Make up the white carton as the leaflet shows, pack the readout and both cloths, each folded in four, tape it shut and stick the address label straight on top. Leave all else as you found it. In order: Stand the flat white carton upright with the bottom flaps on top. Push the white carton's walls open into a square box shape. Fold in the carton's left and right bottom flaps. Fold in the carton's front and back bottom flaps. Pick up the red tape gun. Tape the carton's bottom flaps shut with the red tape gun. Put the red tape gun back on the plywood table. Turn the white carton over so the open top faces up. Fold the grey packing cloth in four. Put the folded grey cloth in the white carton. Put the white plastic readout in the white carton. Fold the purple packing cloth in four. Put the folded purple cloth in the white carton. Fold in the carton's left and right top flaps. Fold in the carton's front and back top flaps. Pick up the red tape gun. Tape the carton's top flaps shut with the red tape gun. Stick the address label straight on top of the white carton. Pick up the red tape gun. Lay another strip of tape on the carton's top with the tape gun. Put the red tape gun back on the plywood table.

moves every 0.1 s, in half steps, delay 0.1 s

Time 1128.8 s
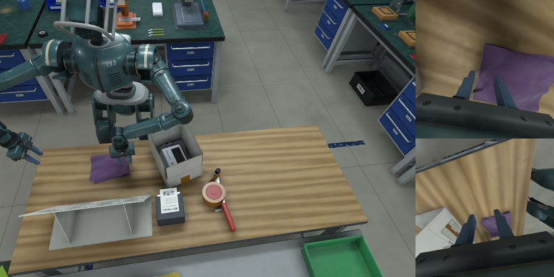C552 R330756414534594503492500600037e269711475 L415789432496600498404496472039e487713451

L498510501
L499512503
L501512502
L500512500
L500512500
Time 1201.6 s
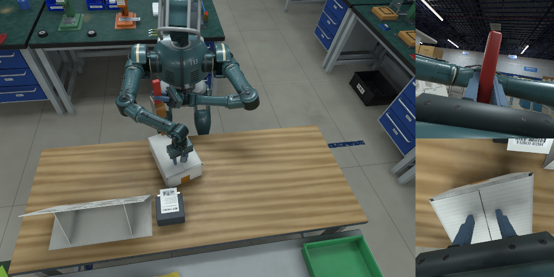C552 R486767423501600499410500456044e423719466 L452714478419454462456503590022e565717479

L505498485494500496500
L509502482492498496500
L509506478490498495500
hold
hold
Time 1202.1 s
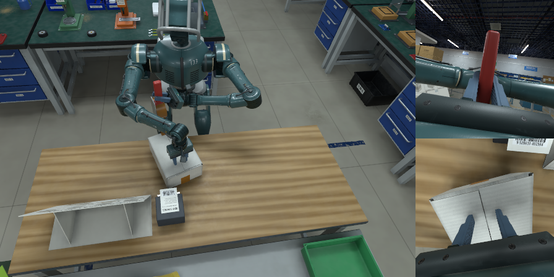C552 R486767423501600499410500456044e423719466 L453713475419455463456504590023e567716481

hold
L503502490
L503500490
L504500488488500496500
L505500485
L507502483
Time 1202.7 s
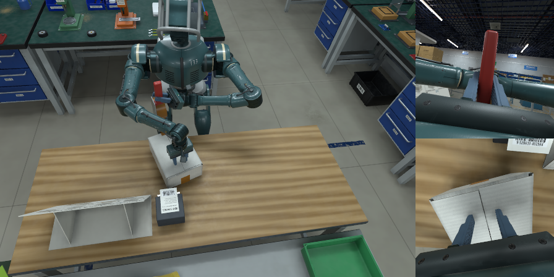C552 R486768423501600499410500456044e423719466 L453713474419455463457505590024e568715481

L507504483488498496500
hold
hold
hold
L498506501e497496499
L494506508490500497500e492494496
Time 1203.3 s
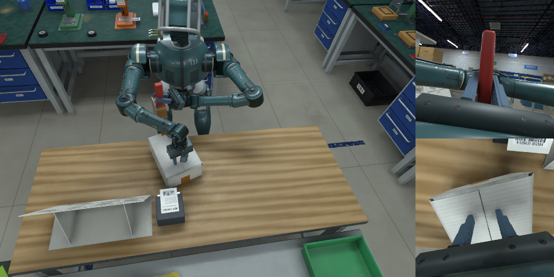C552 R486768423501600499410500456044e423719466 L454713473418455463456506590025e570715481

L490504514495500498500e485498495
L491504516e485504495
L491502518e483504495
L491500516498500501500e483500493
L495500510
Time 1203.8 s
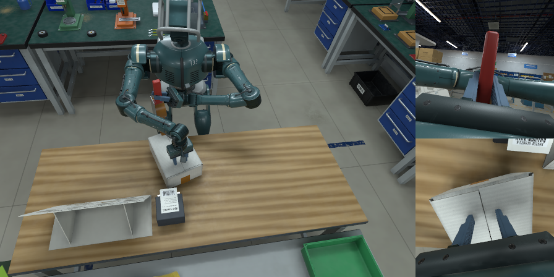C552 R486768423501600499410500456044e423719466 L452713478418455464456508589023e566715480

hold
L501502497
L501502496499500498500
hold
L501500497
L501496497
L501492496
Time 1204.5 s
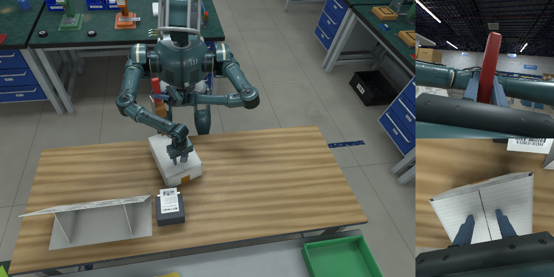C552 R486768423501600499410500456044e423719466 L451713479419454464456508589022e565715479

L502492493
L505496490
L505500490
L505500490
hold
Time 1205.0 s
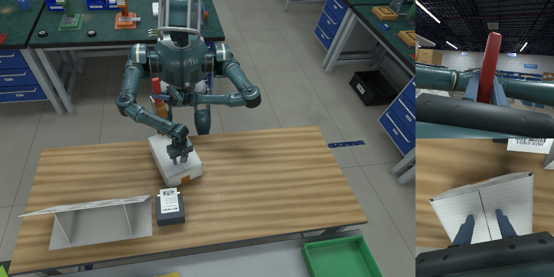C552 R486768423501600499410500456044e423719466 L452712477418455464456509589022e566714480

hold
hold
L501502497
L501506496
L504508488
L507508483499500498500
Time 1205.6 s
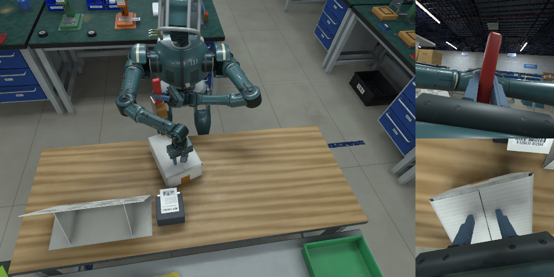C552 R486768423501600499410501456044e423719465 L452712477418454465456509589022e567714480

L509508478
L509508478500500500500
L510508480
L510508480502500499500
L507508485502500499500
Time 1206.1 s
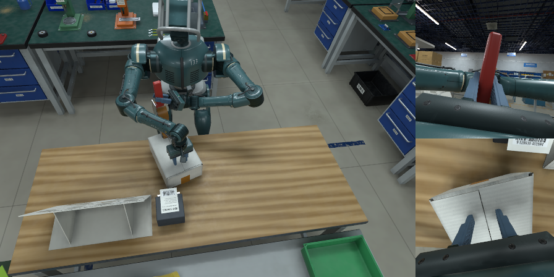C552 R486768423501600499410501456044e423719466 L454712472418454466456512589022e570714482

hold
hold
hold
L505506490502500499500
L509506482
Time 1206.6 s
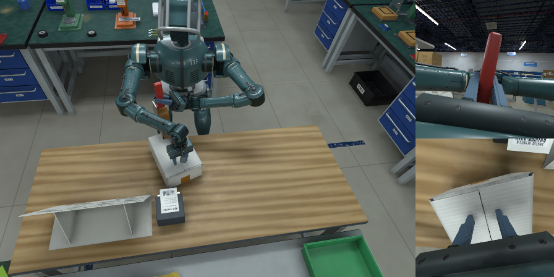C552 R486768423501600499410501456044e423719466 L455713471417455466456514589022e571714482

L510506475502500499500e510492505
L512508473499500498500
L513508472
L513508472499500498500
L513508472
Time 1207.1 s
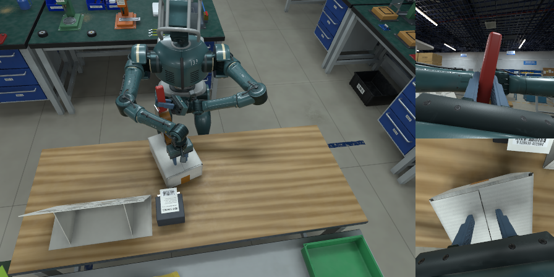C552 R486768423501600499410501456044e423719466 L458713465417455468457517589022e574712484

L512508473500500500500
L509508482502500499500
hold
hold
hold
R499498498
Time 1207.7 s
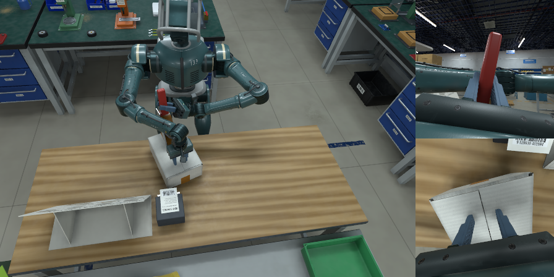C552 R486768423501600499410501456044e423719466 L460714461416455469457519588022e576712485

R499484498 L501508496
R501470496501500502500
R495468491501502502540 L499510498
R471478478500510500540
R446488466500518500540
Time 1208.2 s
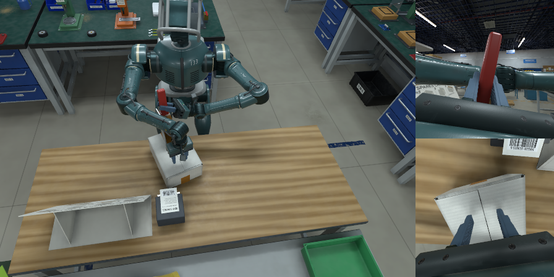C552 R485762421500600500410500457052e425717466 L460714461416455469457519588022e576712485

R432492458500522500540
R437494459500522500540
R448498465500520500535
R458504472500516500500e487490500
R464506475500514500500e490492501
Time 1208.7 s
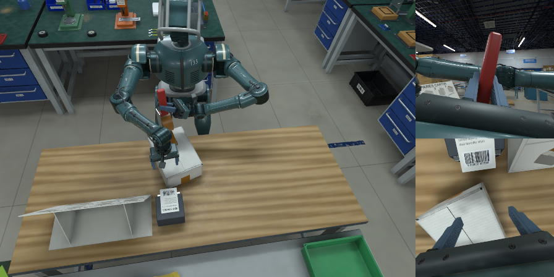C552 R469760411501600500403501476097e418716466 L460714461416455469457520588022e576712485

R463506473499516503500e494502502
R464508475501516502500e498504501
R468508475500514500500
R479510484
R494514496
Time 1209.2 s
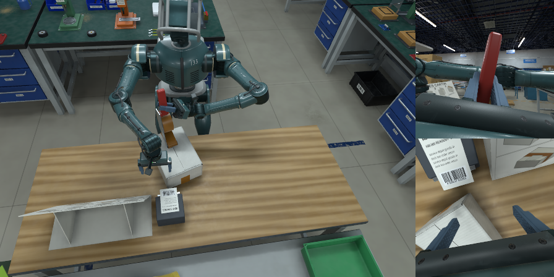C552 R459762404500600500401500489110e417715466 L460714461416455469457520588022e576712485

R500514500
R500516500
R500518500
R502518499
R501518497
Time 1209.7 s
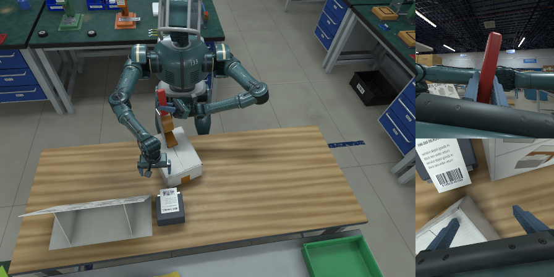C552 R459766404500600500401500489110e416717466 L460714461416455469457520588022e576712485

R500516500
R500512500
hold
hold
L512502475515500505500
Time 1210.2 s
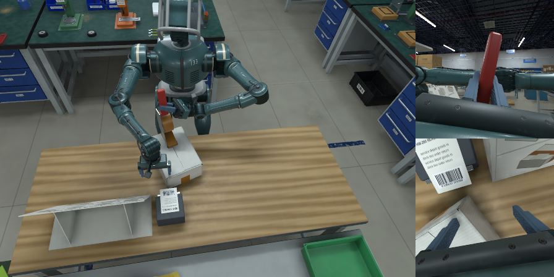C552 R459767404501600500401501489110e415719466 L460714461416455469457520588022e576712485

L525496451522500509500e513500508
L528498441523500511500e511500507
L527500439522500509500e511502507
L529500439522500509500e511506507
L531502438523498511500e508506506
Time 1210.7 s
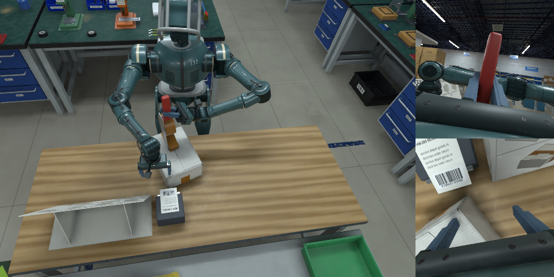C552 R459767404502600500401502489110e415719466 L466711448419454462456503590022e578712486

L528504441522498509500e506504504
L529506439522500509500e508504504
L529508439522500509500e505506502
L529510439520500510500e503506501
L527512439520500508500e503506501
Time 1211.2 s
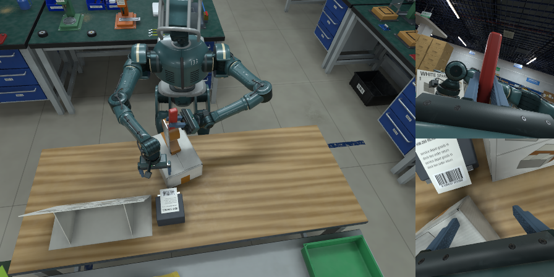C552 R459767404502600499401502489110e415718466 L474710433424455453457481588022e580712488

L529512439520500508500e503506501
L529514439520498508500e500504500
L527514444518498509500e494504496
L515512465510500505500e494504496
hold
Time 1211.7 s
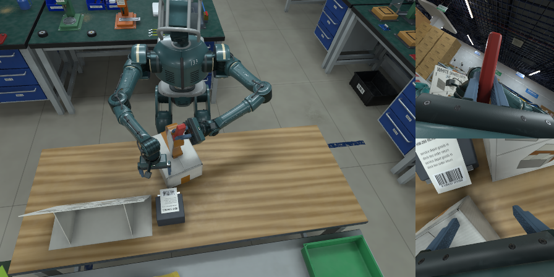C552 R459767404502600500401502489110e415719466 L481712418428457445459462583022e580713487

hold
hold
L512512475507500502500
L523516452515500505500
L527518444517500507500
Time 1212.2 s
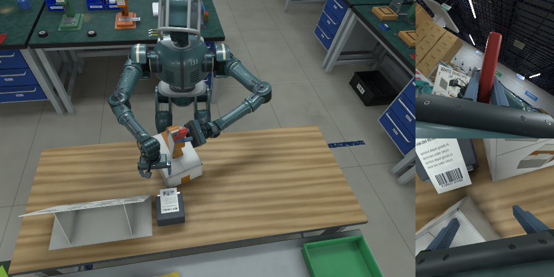C552 R459767404502600500401502489110e415719466 L483713414429459444460457581022e580713487

L526520442518500509500
L526522442517500507500
L527522444517498507500e487500492
L527524444517498507500
L527524444517500507500
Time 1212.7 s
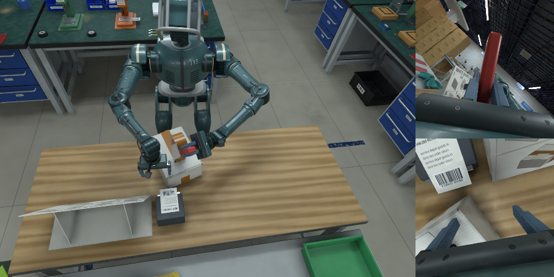C552 R459767404502600500401502489110e415718466 L490717399432463436465440572022e578715486

L526524446517500507500
L524524449515500507500
L524526449515500507500
L524528449515498507500
L524528449515498507500
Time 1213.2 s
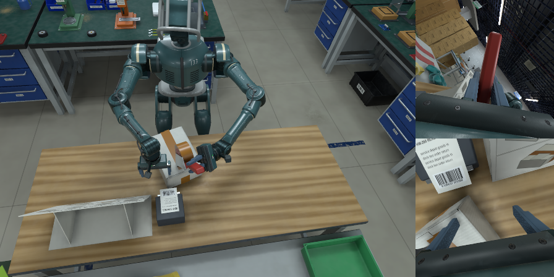C552 R459767404502600500401502489110e415718466 L497723385435469431471425560022e572716483

L522528454515500505500
L512516473507500502500
L505506490
hold
hold
L503502490
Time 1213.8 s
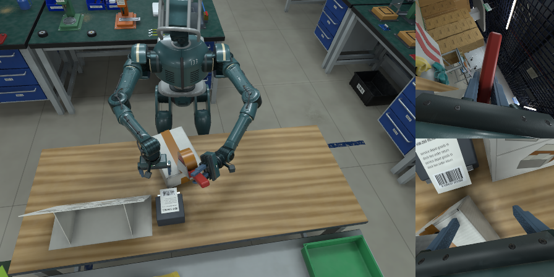C552 R459767404502600500401502489110e415718466 L501727377436474427475418552022e567718480

L507502483
L510502480
L510502481
L507500483
L505500485
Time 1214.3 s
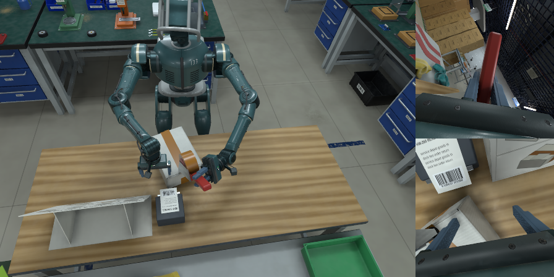C552 R459767404502600500401502489110e415718466 L503727373436474427475418552022e564718479

L505498485
L507500485
L506502487
L504504488
L506508487503500503500
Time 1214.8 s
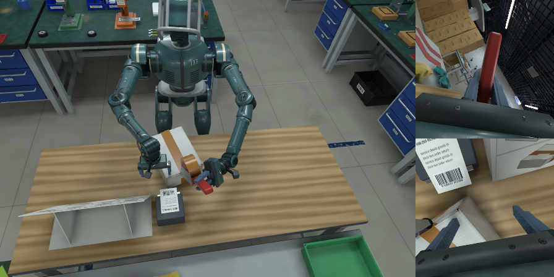C552 R459767404502600500401502489110e415718466 L505728370436473428473420554022e560720478

L504510488
L504512492
L502514495
L501516496
L501514496
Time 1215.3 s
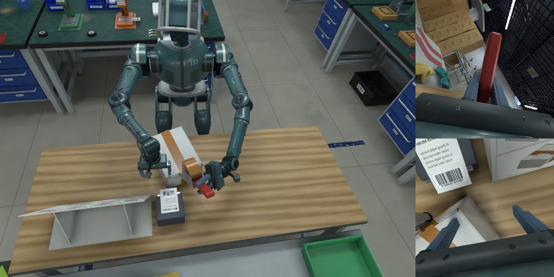C552 R459767404502600500401502489110e415718466 L506731368436473428474420553022e556723477

L501510497
L502504499504500501500
hold
hold
hold
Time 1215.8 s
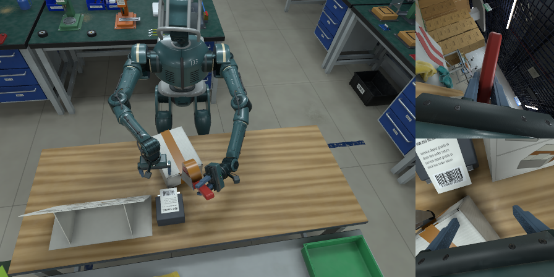C552 R459767404502600500401502489110e415718466 L506733368436474428474419553022e556724477

hold
L498500501
L496502506
L494502508
L494502508
L496502506
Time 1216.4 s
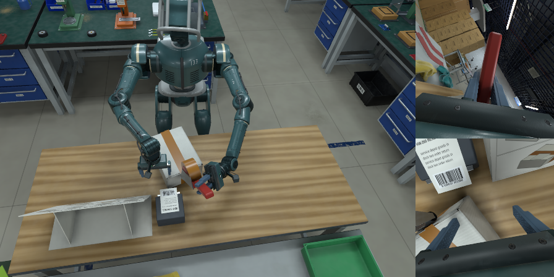C552 R459767404502600500401502489110e415718466 L505733369436474428473420553022e557723477

hold
L496502501
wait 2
L496510501
L496520501
L496524501
